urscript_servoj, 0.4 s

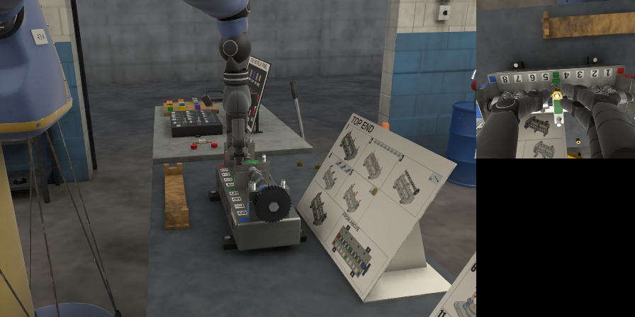R joints 109 50 -118 117 -73 5 69, 674 -303 182, 1 0 -100, 7 100 0, 17, tips 0 -21 176, 15 19 178, -15 19 178. Torso joints 743. Base. Camera 561 -1335 513, 10 94 -31, 99 -11 -2
servoj([1.9098, 0.8719, -2.0515, 2.0432, -1.2763, 0.0801, 1.2038])
rq_move(226)
set_thumb([0.000, -0.021, 0.176])
set_index([0.015, 0.019, 0.178])
set_middle([-0.015, 0.019, 0.178])
set_torso([0.743])
set_base([0.000, 0.000, 0.0000])

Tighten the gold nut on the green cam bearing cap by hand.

servoj([1.9373, 0.8576, -2.0922, 2.0408, -1.2487, 0.0885, 0.4362])
set_thumb([0.000, -0.020, 0.176])
set_index([0.015, 0.018, 0.178])
set_middle([-0.015, 0.019, 0.177])
